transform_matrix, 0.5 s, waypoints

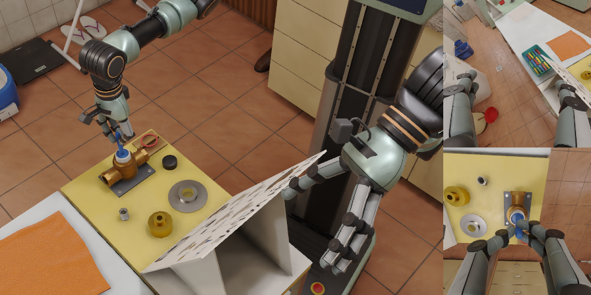R 436 -389 150, 0 0 -100, -9 -100 0, 2, tips 0 -11 145, 12 8 146, -12 8 147. L 590 152 485, 70 -28 -66, -60 -72 -34, 126, tips 0 75 145, 12 -74 147, -12 -74 147. Base. Camera 938 245 1036, -53 -36 -77, -57 82 1
right matrix: 0.996 -0.092 0.001 0.436 -0.092 -0.996 -0.003 -0.389 0.001 0.003 -1.000 0.150; gripper: 0.002; thumb: 0.000 -0.011 0.145; index: 0.012 0.008 0.146; middle: -0.012 0.008 0.147
left matrix: 0.385 -0.603 0.699 0.590 -0.634 -0.723 -0.275 0.152 0.671 -0.337 -0.660 0.485; gripper: 0.126; thumb: 0.000 0.075 0.145; index: 0.012 -0.074 0.147; middle: -0.012 -0.074 0.147
base: 0.000 0.000 0.000

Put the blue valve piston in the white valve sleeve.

right matrix: 0.996 -0.092 0.001 0.435 -0.092 -0.996 -0.003 -0.389 0.001 0.003 -1.000 0.137; gripper: 0.000; thumb: 0.000 -0.009 0.145; index: 0.012 0.007 0.146; middle: -0.012 0.006 0.146
left matrix: 0.385 -0.603 0.699 0.590 -0.634 -0.723 -0.275 0.152 0.671 -0.337 -0.661 0.485
